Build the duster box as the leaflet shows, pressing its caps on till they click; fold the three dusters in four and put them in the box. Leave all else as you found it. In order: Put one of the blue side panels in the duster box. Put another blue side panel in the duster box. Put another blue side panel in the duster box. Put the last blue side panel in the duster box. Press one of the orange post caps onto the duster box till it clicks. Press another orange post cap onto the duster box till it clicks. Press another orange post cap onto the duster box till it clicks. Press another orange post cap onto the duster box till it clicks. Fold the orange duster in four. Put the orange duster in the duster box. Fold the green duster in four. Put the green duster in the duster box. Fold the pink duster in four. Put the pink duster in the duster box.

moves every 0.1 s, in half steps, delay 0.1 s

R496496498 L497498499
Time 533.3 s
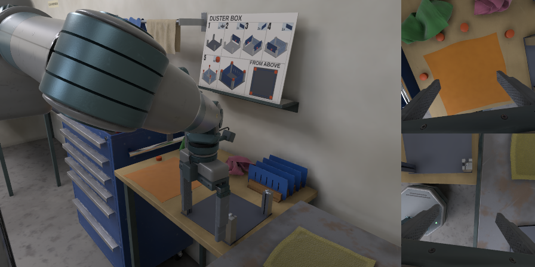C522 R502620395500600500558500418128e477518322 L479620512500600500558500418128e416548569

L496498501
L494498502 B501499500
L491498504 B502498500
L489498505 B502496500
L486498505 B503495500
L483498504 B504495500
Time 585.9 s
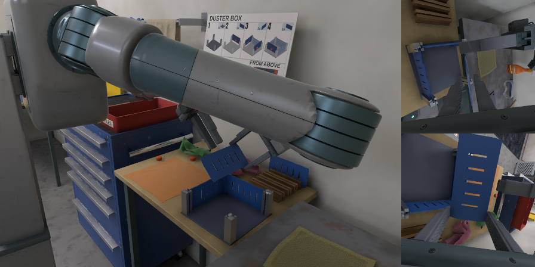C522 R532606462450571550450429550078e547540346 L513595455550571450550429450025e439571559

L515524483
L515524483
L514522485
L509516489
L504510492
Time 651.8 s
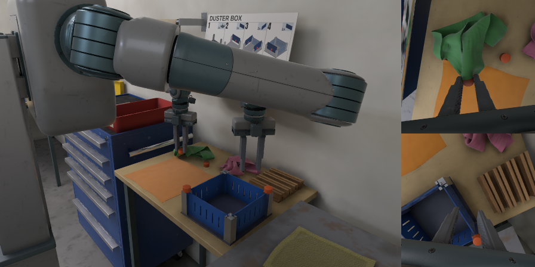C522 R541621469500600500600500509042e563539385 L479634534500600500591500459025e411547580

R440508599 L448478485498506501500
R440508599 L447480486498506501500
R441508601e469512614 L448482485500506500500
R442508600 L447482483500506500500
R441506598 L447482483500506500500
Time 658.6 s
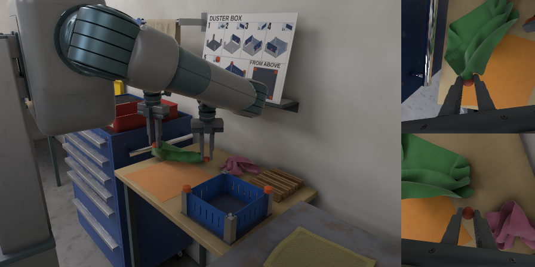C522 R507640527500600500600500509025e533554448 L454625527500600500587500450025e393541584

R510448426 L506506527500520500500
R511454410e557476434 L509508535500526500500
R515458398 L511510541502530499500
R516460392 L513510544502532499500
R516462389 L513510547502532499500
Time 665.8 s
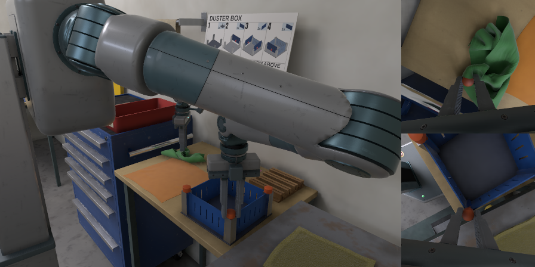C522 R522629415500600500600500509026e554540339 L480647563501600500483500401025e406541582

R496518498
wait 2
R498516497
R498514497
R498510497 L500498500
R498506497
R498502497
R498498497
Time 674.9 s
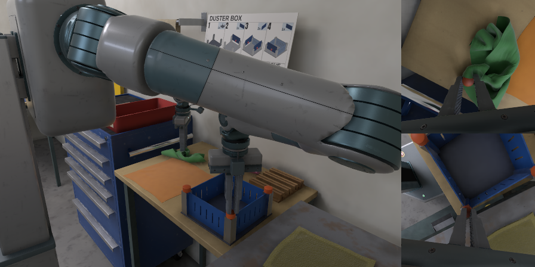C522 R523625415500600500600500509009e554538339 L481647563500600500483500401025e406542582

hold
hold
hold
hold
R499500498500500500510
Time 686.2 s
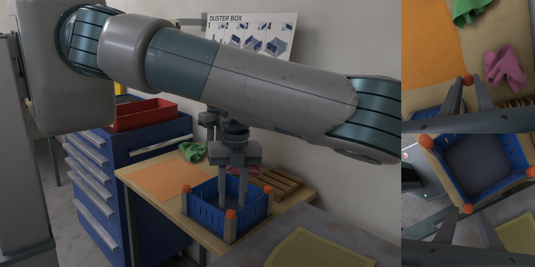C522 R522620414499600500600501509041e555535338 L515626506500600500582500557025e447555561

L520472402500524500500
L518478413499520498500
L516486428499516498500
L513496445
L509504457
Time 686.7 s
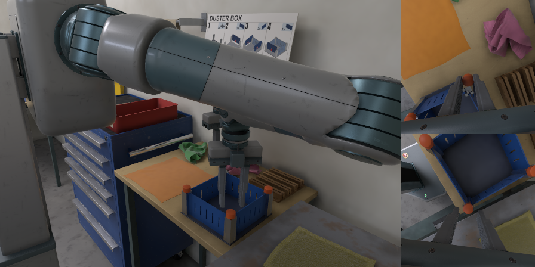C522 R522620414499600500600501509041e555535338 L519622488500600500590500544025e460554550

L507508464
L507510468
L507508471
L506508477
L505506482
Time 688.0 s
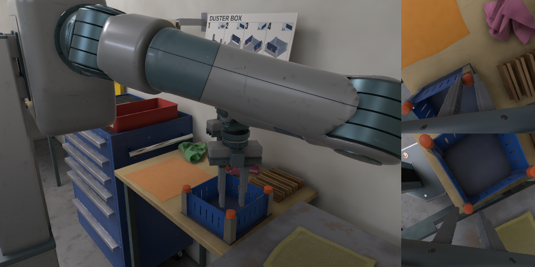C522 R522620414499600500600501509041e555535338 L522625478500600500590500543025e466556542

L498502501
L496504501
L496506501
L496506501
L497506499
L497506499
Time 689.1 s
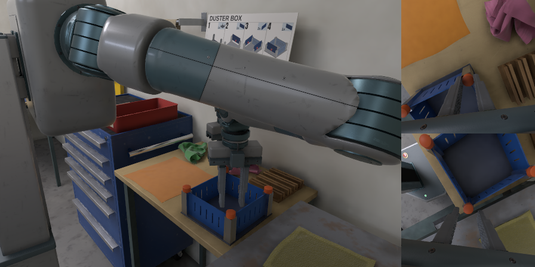C522 R522620414499600500600500509041e555535338 L522628478500600500590500543025e466557542

L496504501
hold
L496508501
L496510501
L496514501
L496516501
L496518501
L496522501
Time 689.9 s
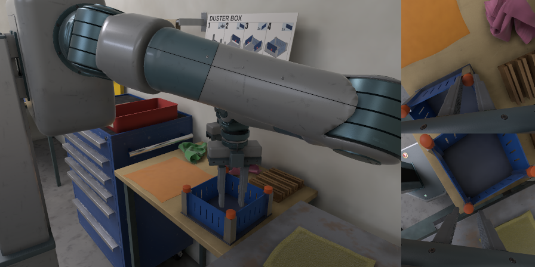C522 R522620414500600500600500509041e555535338 L522628478501600500590499543025e466557542

L496524501
L496524501
L497520502
hold
L497518502
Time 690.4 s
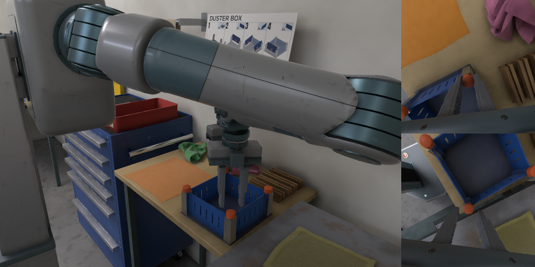C522 R522620414500600500600500509041e555535338 L522629478501600500590499543025e466558542

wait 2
L497514502
L497512502
L497508502
L496506501
L496502501
L496498501
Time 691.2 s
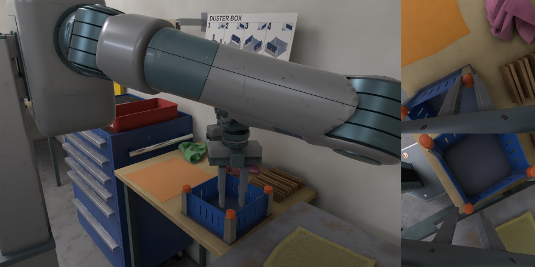C522 R522620414500600500600500509041e555535338 L522629478501600500590500543025e466558542

L496496501
L496494501
hold
L497494502
hold
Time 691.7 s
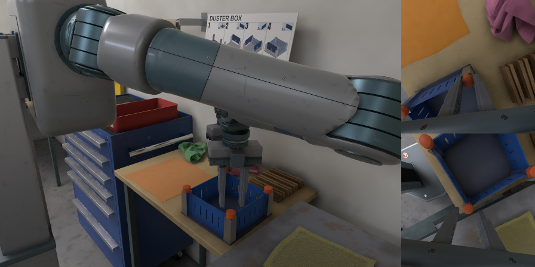C522 R522620414500600500600500509041e555535338 L522629478500600500590500543025e466558542

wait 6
L496496501
L496494501
L497490502
L497490502
hold
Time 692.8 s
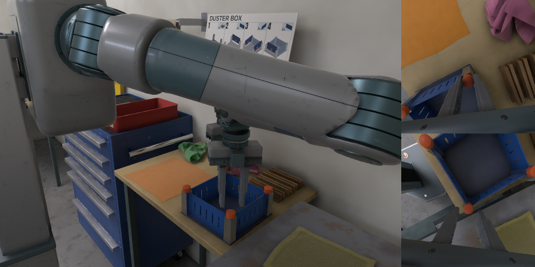C522 R522620414499600500600501509041e555535338 L522628478501600500590500543025e466558542

hold
L497502499
L497504499
L497506499
L497506499
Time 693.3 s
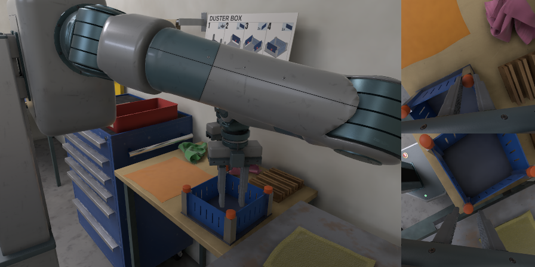C522 R522620414499600500600501509041e555535338 L522628478500600500590500543025e466557542

L496506501
L497506502
hold
hold
hold
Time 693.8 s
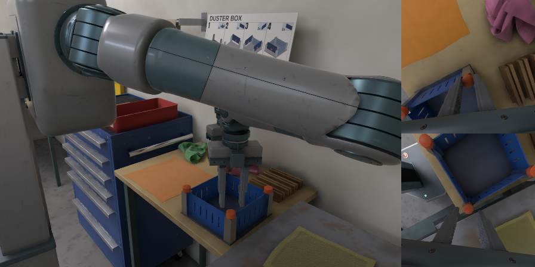C522 R522620414499600500600501509041e555535338 L522629478501600500590500543025e465558542

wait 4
L496498501501500502510
L497498502501500502508
hold
hold
L497496499500500500505
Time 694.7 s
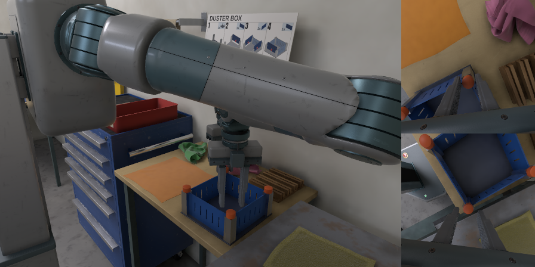C522 R522620414500600500600500509041e555535339 L522629479500600500590500543033e466558542

L497490499
L497482499
L497474499
L497470499
L496474501
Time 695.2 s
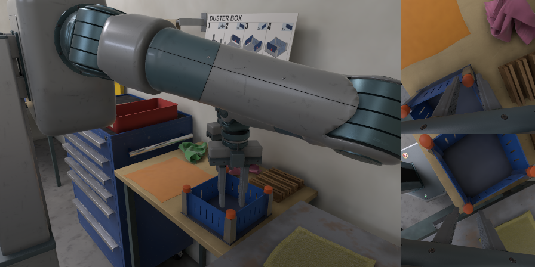C522 R522620414499600500600501509041e555535338 L522627478500600500590500543038e466557542

L496480501
hold
hold
hold
L498498501499500498479
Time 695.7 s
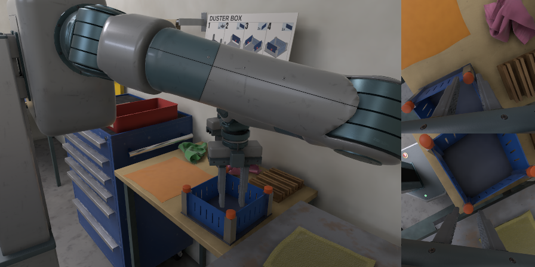C522 R522620414499600500600501509041e555535338 L522624478500600500590500543038e467555543

hold
hold
L497498499
L497498499500500500483
hold
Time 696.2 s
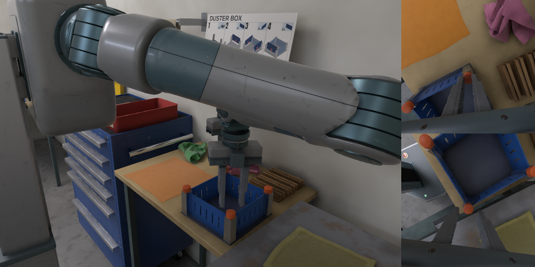C522 R522620414500600500600500509041e555535338 L522624478500600500590500543017e466555543

hold
hold
L496500501
L496502501
L496504501
L498506501
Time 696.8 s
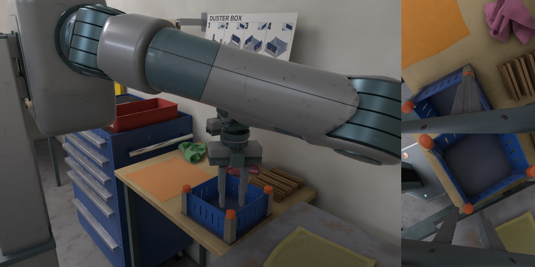C522 R522620414500600500600500509041e555535338 L522624478500600500590500543000e466555543

L498508501
L497508499
L497508499
L497506499
hold
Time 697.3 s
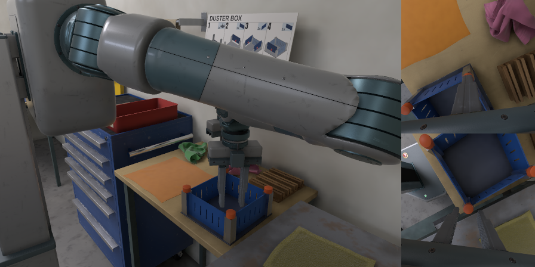C522 R522620414500600500600500509041e555535338 L522625478500600500590500543000e466556543

hold
L497508499
L497510499
L497512499
L497514499
L497518499
L497520499
L497524499
L497526499
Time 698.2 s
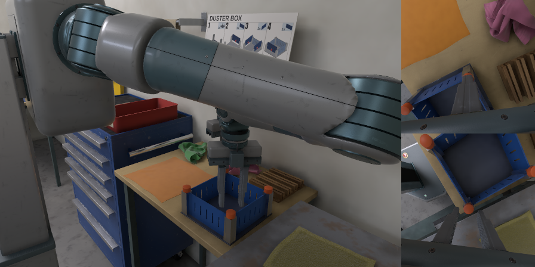C522 R522620414500600500600500509041e555535338 L522625478500600500590500543000e466556542

L497528499
L497530499
L497532499
L497534499
hold
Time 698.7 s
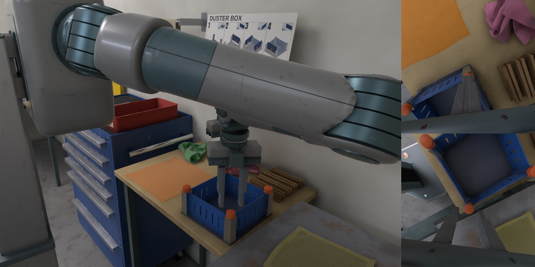C522 R521620414500600500600500509041e555535338 L522625479500600500590500543000e466556542

hold
L497530499
L497524499
L497516499500500500500
L497508499500500500510
L497500499500500500508
L496494498500500500521
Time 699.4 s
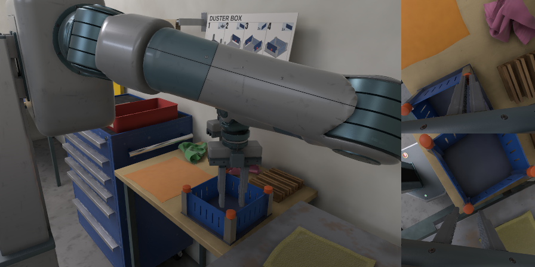C522 R522620414499600500600501509041e555535338 L522625479500600500590500543008e466556542

L493492497
hold
L496492501
L498496501499500498510
L498498501
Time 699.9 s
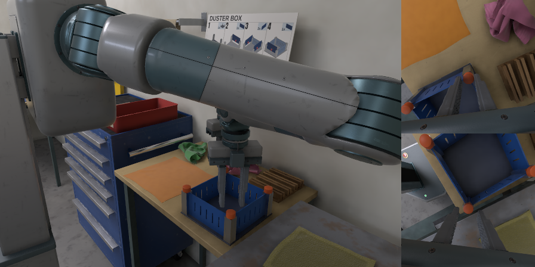C522 R522620414500600500600500509041e555535338 L522624478500600500590500543037e466556542

hold
L497500499500500500500
L497502499
L497506499
L496512501
L497516502
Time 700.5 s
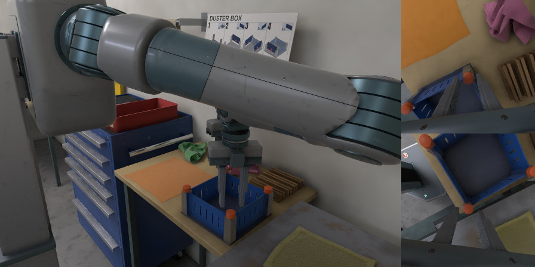C522 R522620414499600500600500509041e555535338 L522625478500600500590500543038e466556543

L497516502
hold
L497504499
hold
L497500499500500500496
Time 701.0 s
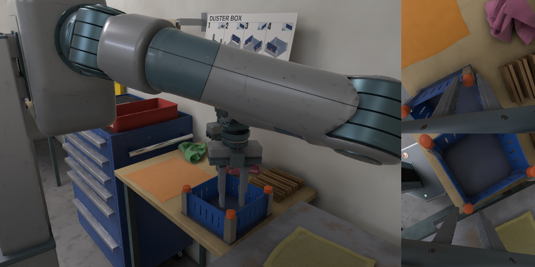C522 R522620414499600500600501509041e555535338 L522628479500600500590500543038e466557542

hold
L497500499500500500478
hold
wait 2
L497498499500500500490
L497498499500500500490
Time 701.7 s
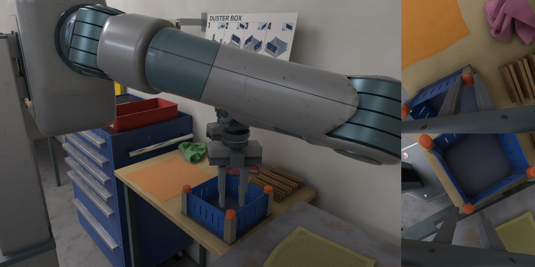C522 R522620414499600500600501509041e555535338 L522628478500600500590500543025e466557542

L497498499500500500490
hold
hold
hold
hold
hold
hold
L497496499
hold
L497494499
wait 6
L497496499500500500510
L497496499500500500508
L496496501
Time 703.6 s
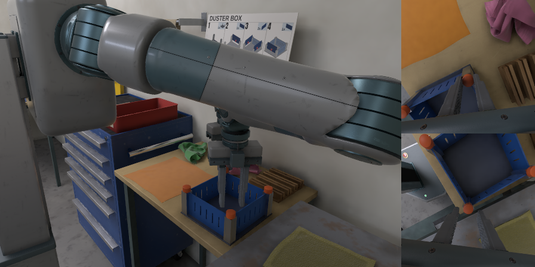C522 R522620414499600500600501509041e555535338 L522628478500600500590500543032e466557542

hold
L497494502500500500507
L497484502
L496470501
L497458499
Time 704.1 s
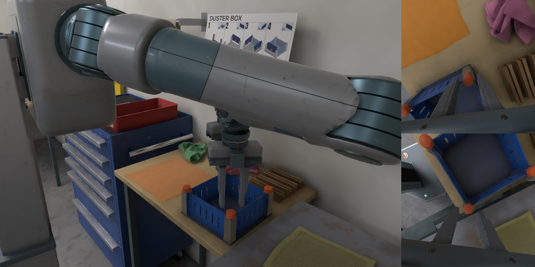C522 R522620414499600500600501509041e555535338 L522627478500600500590500543040e466556542

L497456499
L498462501
L496474501
hold
hold
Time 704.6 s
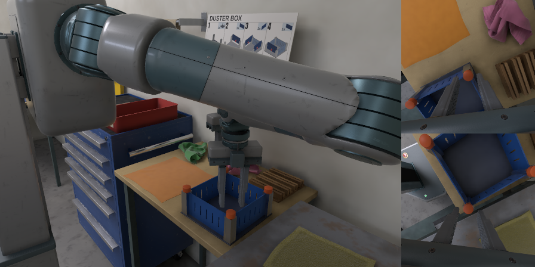C522 R522620414499600500600501509041e555535338 L522619478500600500590500543040e467553543

L498496501
hold
hold
B499501500
B494507500
B484519500
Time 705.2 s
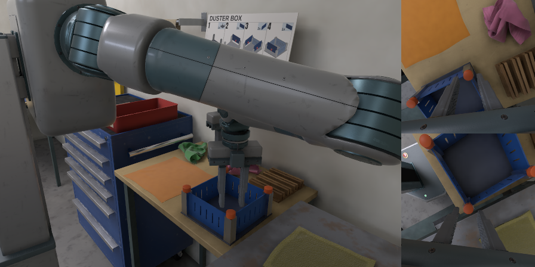C522 R522620414499600500600501509041e555535338 L522619478500600500590500543040e467552543

B474530500
B470535500
B471533500
B478526500
R512506497500500500500 B489513500
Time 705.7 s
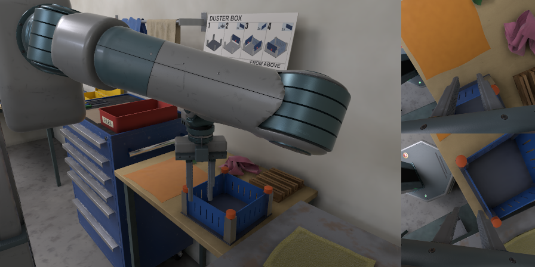C522 R499619420500600500600500509041e536535344 L499618484501600500590499543040e448552549

R514506495
hold
hold
hold
hold
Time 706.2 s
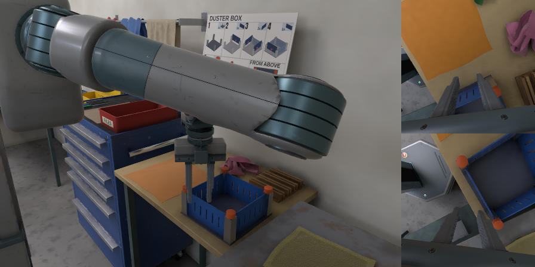C522 R500620420499600500600501509041e532535344 L501619484499600500590500543040e445552549

hold
hold
hold
hold
hold
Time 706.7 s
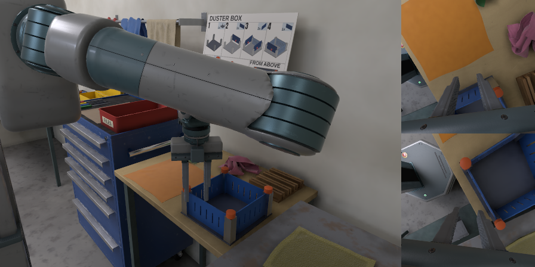C522 R499620420500600500600500509041e531535344 L499619484500600500590500543040e444552549

hold
hold
R493498507500498500500 L486500505
R490498514500494500500 L477502509500498500500
R480500528500488500500 L458506517500494500500
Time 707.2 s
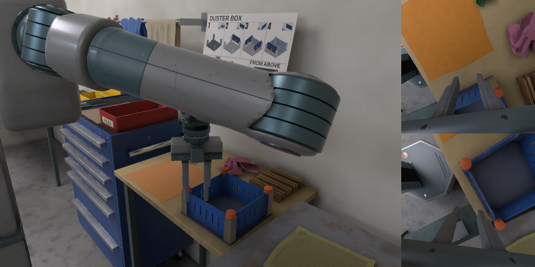C522 R498620421500600500599500510041e532535345 L498619485500600500590500543040e444552549

R471500542500482500500 L438510526500492500500
R461500556500476500500 L416514533500488500500
R458500565500472500500 L401518539500486500500
R454500570500468500500 L394518543500486500500
R454500570500468500500 L392518545500486500500
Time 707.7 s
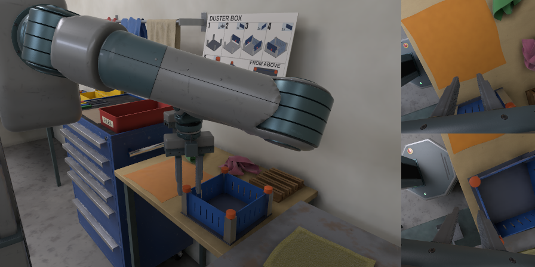C522 R492620431500600500597500525041e536539358 L484621491501600501587499550040e435555557

R452500572500468500500 L391518543498486501500
R452502572500468500500e512514613 L393518542498486501500
R452502572500468500500 L393520542498486501500
R452502572502468499500 L391520543501486502500
R452500572502468499500 L391520543501486502500
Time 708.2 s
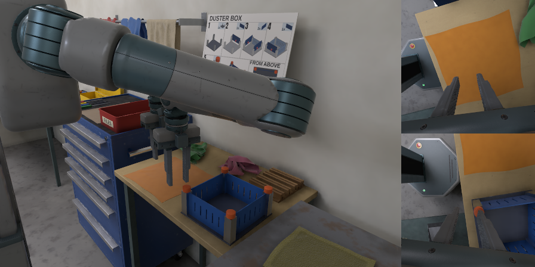C522 R483621446500600500588500547041e539543381 L462626500501600500581499558040e416559569

R453502569502470499500 L393518542501486502500
R456508564500472500500 L401520536498486501500
R461516560500476500500 L412522531500488500500
R469530550500482500500 L430528521500492500500
R475544541500488500500 L446532513500494500500
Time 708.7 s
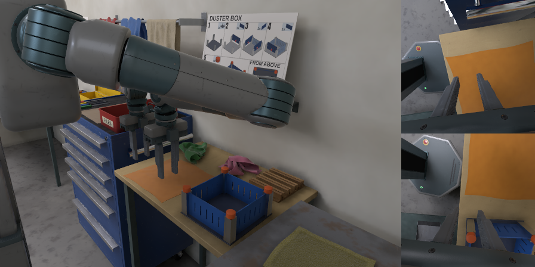C522 R474623460500600500577500564041e537546402 L441630508501600500575500566040e395562577

R483556531 L462536504
R486562526 L473538499
R490566521 L479540495
R492564520 L481538494
R492560517 L484536494
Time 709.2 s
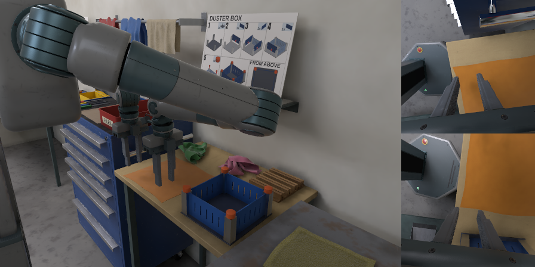C522 R471635466500600499574501567041e533554410 L434638509501600500574500567040e386565578

R493552515 L487534495
R494542509e490520507 L491530497
R498534504 L493528497
R500528500 L497526499
R499526498 L499524498
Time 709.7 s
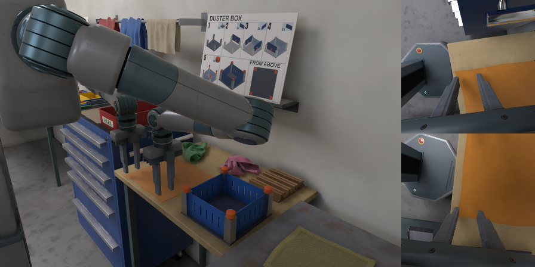C522 R470645469500600499574500567041e529560412 L432645508501600500574500567040e383569577

R498522497 L501522497
R499520498 L501520497
R499514498 L499514498e505500497
R499510498 L499510498
hold
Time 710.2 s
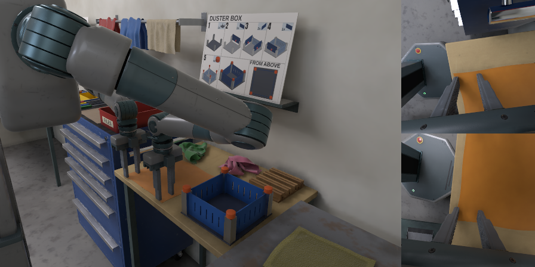C522 R470650469500600500574500567041e528563412 L432650508500600500574500567040e382571576

hold
R499500498500498500497
R499500498500498500496
R499500498500500500510
R501500497500500500503
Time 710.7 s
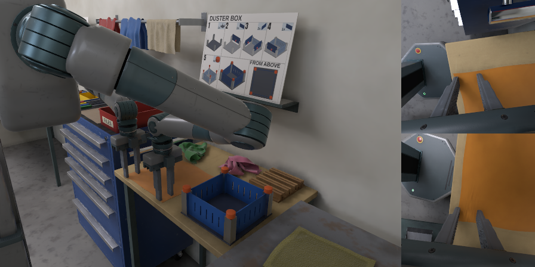C522 R470650469500600500574500567037e528563412 L432650508500600500574500567040e382570576

hold
hold
hold
hold
R502500499500500500490 L503502501500500500490
R504500502500500500490 L505502504500500500490
